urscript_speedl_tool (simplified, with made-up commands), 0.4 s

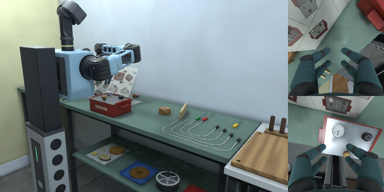R -271 311 1497, 1 100 -2, 89 -2 -45, 48, tips 18 -32 131, 19 32 131, -19 32 131, -19 -32 131. L -417 350 1679, 0 100 0, -1 0 -100, 25, tips 19 21 131, 19 -21 131, -19 -21 131, -19 21 131. Base. Camera 502, 0 26 97, 100 -1 0

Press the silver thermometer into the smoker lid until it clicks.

halt
